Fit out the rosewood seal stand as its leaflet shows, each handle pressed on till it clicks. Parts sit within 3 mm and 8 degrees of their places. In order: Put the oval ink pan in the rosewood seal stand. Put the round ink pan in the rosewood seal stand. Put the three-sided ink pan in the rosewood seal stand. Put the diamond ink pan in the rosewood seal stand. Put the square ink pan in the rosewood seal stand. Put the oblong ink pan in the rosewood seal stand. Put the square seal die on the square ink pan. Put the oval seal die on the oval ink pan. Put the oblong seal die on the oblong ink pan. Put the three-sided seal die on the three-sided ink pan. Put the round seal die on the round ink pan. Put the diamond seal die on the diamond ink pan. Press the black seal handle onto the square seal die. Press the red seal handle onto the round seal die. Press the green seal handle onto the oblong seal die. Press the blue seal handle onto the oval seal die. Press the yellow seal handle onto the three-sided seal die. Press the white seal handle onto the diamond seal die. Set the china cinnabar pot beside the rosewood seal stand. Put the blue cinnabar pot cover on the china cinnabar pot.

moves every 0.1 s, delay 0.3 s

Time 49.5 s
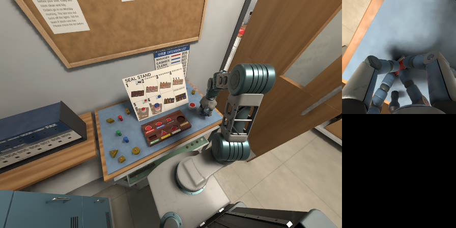C552 R561666379500600500465500594003t500489655i524500655m500511655r476500655e560555324 E474552

Rt500505498i492500497m500491496r508500497
R499500500t500506497i491500496m500490495r509500496
R495491498t500507497i489500496m500489494r510500496
R488481494t500507496i488500495m500488493r512500495
R474479486500499500500t500508495i487500494m500487492r513500494
R461483479
R454488475499498500500
R452492474
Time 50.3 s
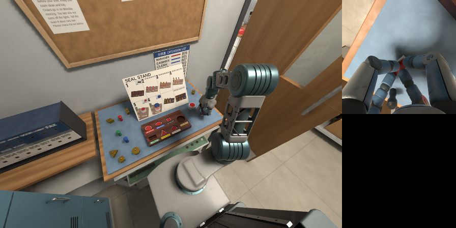C552 R559662378500600500465500594003t500489656i524500656m500511656r476500656e559553320 E474552

R452495474500498501500
R452496474500498501500
R452498473499498501500
R451499473499498500500
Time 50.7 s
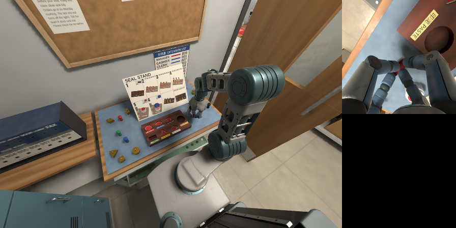C552 R538657366501600500463500593003t500489655i524500656m500511655r476500656e555550311 E474552

R451500474499498500500
R452500474499498501500
R452500474500498501500
R452500473500498501500
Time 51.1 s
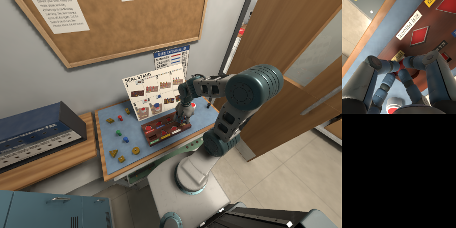C552 R517656355501600501460500592003t500489655i524500656m500511655r476500656e552549306 E474552

R451500473499498501500
R451500474499498500500
R452500474500498500500e472503509
R453501474500498501500
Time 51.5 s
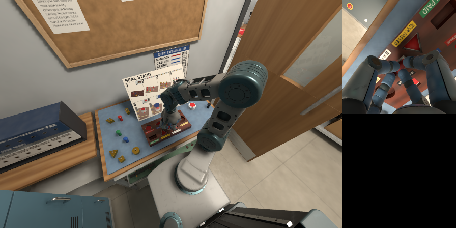C552 R497656343500600501458499591003t500489655i524500656m500511655r476500656e546548309 E474552

R463503478
R471504486499498501500
R485503492
R496501497500500501500
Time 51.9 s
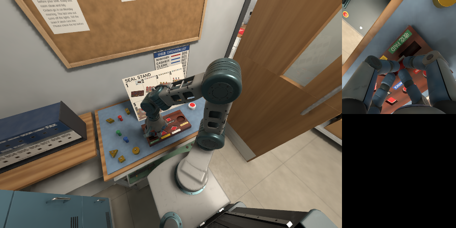C552 R476656332500600501456499590003t500489655i524500656m500511655r476500656e534549314 E474552

hold
hold
hold
hold
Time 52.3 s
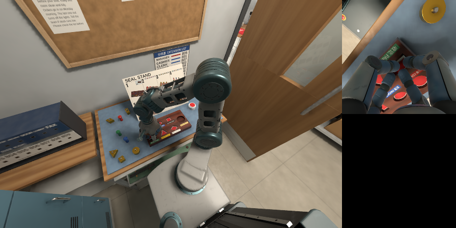C552 R471657329500600501455499589003t500489655i524500656m500511655r476500656e528550315 E474552

hold
R501500501
hold
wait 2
R500503499
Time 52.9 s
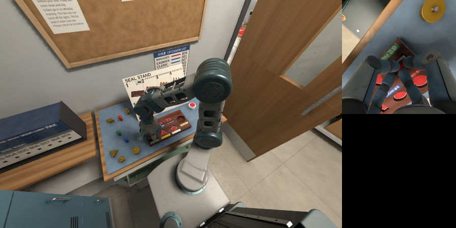C552 R471657329500600500455499589003t500489655i524500656m500511655r476500656e529550315 E474552

R500506498500499500500
R500508498
R500507499
R500504500
hold
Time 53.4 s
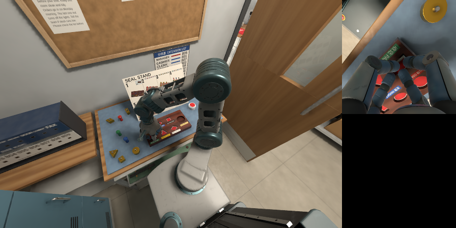C552 R471658329500600500454499589003t500489655i524500656m500511655r476500656e528550315 E474552

hold
R500501500t500508496i487500494
Rt500501499i492500497m500495496r507500497
R500500500t500487501i503500500m500511500r497500500
R500497500t500482502i510500502m500522502r490500502
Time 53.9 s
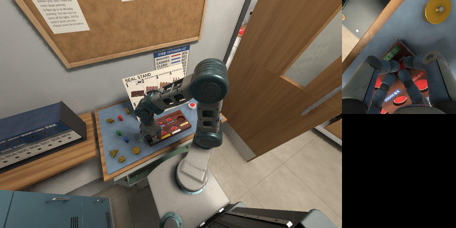C552 R471660329500600500454499589003t500489655i524500656m500511655r476500656e527550315 E474552

R498491499t500478502i511500502m500524503r489500502
R495487496501499500500m500516502
R484488487500497500500
R472492478500495499500
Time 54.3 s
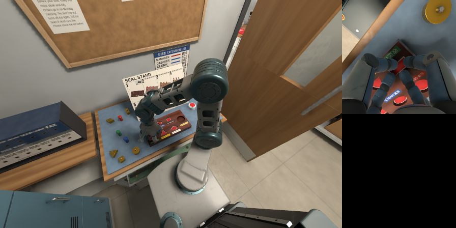C552 R471660329500600500454499589020t500479656i526500656m500518655r474500656e527550315 E474552

R463497472500494499500
R459499469500494500500
R459499468499493500500
R459499468499493500500
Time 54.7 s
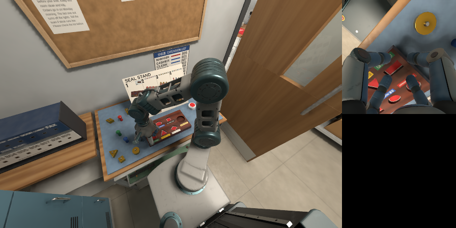C552 R465655324500600501450499587049t500465657i534500657m500534657r466500657e524550315 E474552

R459500469500493500500
R460501469500493501500
R463501472500494501500
R470500477499495501500
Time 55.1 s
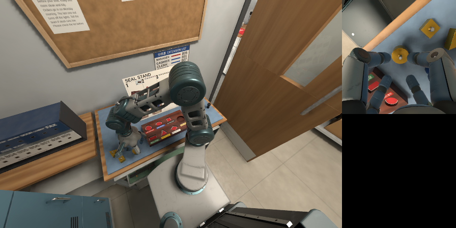C552 R447655310501600500442500582050t500465657i534500657m500534657r466500657e509552314 E474552

R483499487
R495500496500499501500e498506497
R500500500e502503499
R501500500500500500500
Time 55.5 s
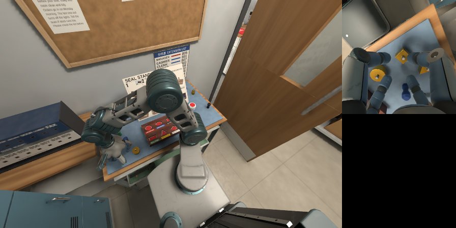C552 R432655298501600500435500576050t500465657i534500657m500534657r466500657e494556310 E474552

hold
hold
R501512500t500504500i495500500m500495500r505500500
R500524501500501500500
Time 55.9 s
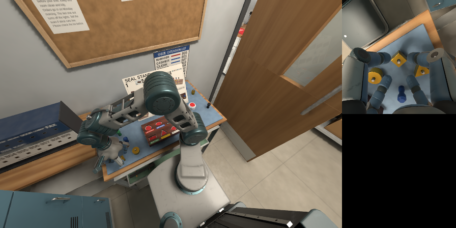C552 R430655297500600500434500575050t500465657i535500657m500534657r466500657e493557310 E474552

R499525500i495500500r505500500
R500519500t500504500i495500500m500495500r505500500
R501511500t500504500i495500500m500495500r505500500
Rt500504500i495500500r505500500
